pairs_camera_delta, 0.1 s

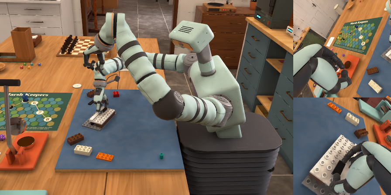R -206 64 1330, 21 84 50, -37 54 -76, 17, tips 14 18 92, 15 57 92, 6 38 53. L -183 -93 971, -3 87 50, 91 23 -34, 0, tips 15 -30 90, 15 -48 92, 5 -37 62. Base. Camera 775, 3 -87 -50

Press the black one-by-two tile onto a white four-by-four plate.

R: position x=+1 y=+2 z=+1 grip=-15 thumb thumb_x=+0 thumb_y=+8 thumb_z=-3 index index_x=+1 index_y=-10 index_z=-4 middle middle_x=+0 middle_y=+0 middle_z=+1 | L: position x=+0 y=+0 z=+0 thumb thumb_x=+0 thumb_y=+0 thumb_z=+0 index index_x=+0 index_y=+0 index_z=-1 middle middle_x=+0 middle_y=+0 middle_z=+0
